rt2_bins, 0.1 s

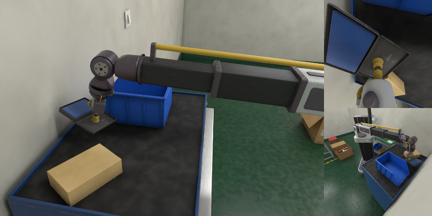R 638 660 77, 17 19 -97, -32 -92 -24, 0. Camera -29 873 510, 71 -50 -50, -56 -83 2

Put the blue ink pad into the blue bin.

0 131 125 139 136 126 118 255
